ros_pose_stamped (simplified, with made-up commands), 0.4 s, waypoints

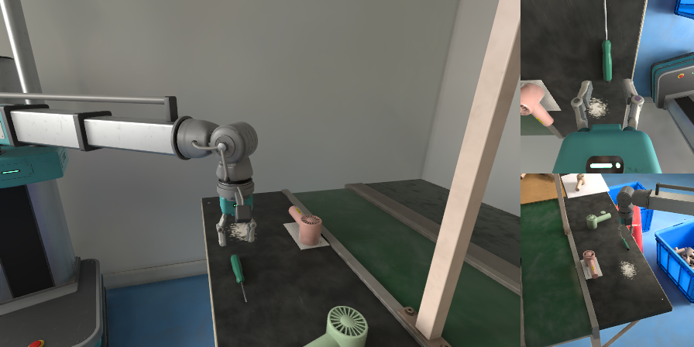R 750 553 830, 0 0 -100, -27 -96 0, 44. Camera 1156 355 1112, -81 50 -31, 52 85 1
pose: {position: {x: 0.7496, y: 0.5527, z: 0.8296}, orientation: {x: -0.990, y: 0.138, z: 0.001, w: 0.001}}
gripper: {position: 0.0438}

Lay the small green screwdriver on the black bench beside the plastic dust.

pose: {position: {x: 0.7496, y: 0.5528, z: 0.8130}, orientation: {x: -0.990, y: 0.138, z: 0.000, w: 0.000}}
